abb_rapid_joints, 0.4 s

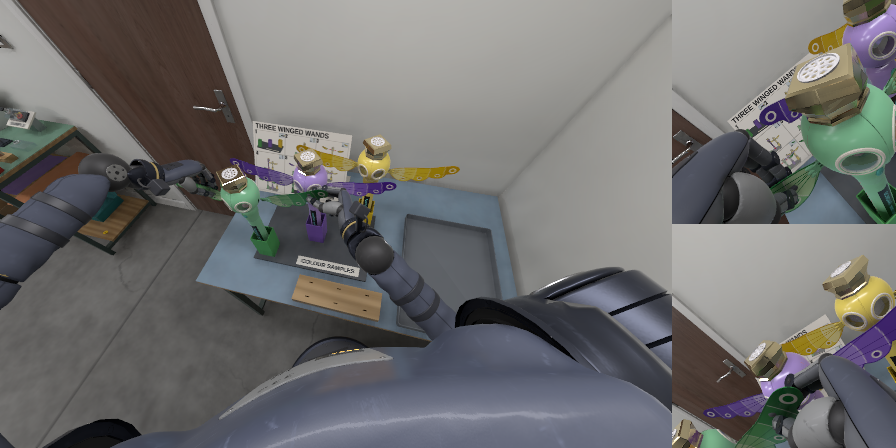R joints -9 15 -28 132 -22 -44 114, 479 -59 379, 62 76 -22, 77 -64 -5, 0, tips 13 43 123, 25 50 124, 7 54 125, -11 43 56, -22 41 51. L joints 61 50 -66 86 86 -46 -14, 620 206 327, 5 -16 -99, -74 66 -14, 0, tips 16 -43 123, 21 -54 125, 5 -51 124, -12 -48 121, -27 -51 109. Torso joints 873. Base. Head -16 57. Camera 117 -19 811, 52 -15 -84, -28 -96 0
T_ROB_R: MoveAbsJ [-8.7,15.4,-27.9,131.7,-21.5,-43.8,113.8], vmax, fine, tool0;
T_ROB_R: g_MoveTo 0.0;
T_ROB_R: Set_thumb [12.9,42.7,123.1];
T_ROB_R: Set_index [25.4,50.4,123.8];
T_ROB_R: Set_middle [7.5,53.9,125.1];
T_ROB_R: Set_ring [-10.5,43.1,56.1];
T_ROB_R: Set_little [-22.0,41.4,51.0];
T_ROB_L: MoveAbsJ [60.8,49.9,-65.6,86.2,86.5,-46.4,-13.9], vmax, fine, tool0;
T_ROB_L: g_MoveTo 0.0;
T_ROB_L: Set_thumb [16.2,-42.8,123.3];
T_ROB_L: Set_index [21.4,-53.7,125.5];
T_ROB_L: Set_middle [5.0,-51.2,124.0];
T_ROB_L: Set_ring [-12.0,-48.0,121.0];
T_ROB_L: Set_little [-27.4,-50.5,109.5];
Set_torso [872.6];
Set_base [0.0,0.0,0.0];
Set_head [-16.0,57.0];

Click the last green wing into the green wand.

T_ROB_R: MoveAbsJ [-6.9,13.9,-28.3,133.3,-17.8,-51.9,112.7], vmax, fine, tool0;
T_ROB_R: Set_thumb [18.3,73.8,106.0];
T_ROB_R: Set_index [20.1,40.0,118.6];
T_ROB_R: Set_middle [4.4,35.3,113.6];
T_ROB_R: Set_ring [-10.7,43.3,56.1];
T_ROB_R: Set_little [-21.2,40.6,51.6];
T_ROB_L: MoveAbsJ [60.8,49.9,-65.6,86.2,86.4,-46.5,-13.8], vmax, fine, tool0;
T_ROB_L: Set_thumb [18.0,-73.2,106.2];
T_ROB_L: Set_index [19.0,-31.2,113.6];
T_ROB_L: Set_middle [4.6,-43.3,120.2];
T_ROB_L: Set_ring [-11.4,-44.8,119.3];
T_ROB_L: Set_little [-27.4,-51.3,109.4];
Set_base [-0.1,-0.1,0.0];
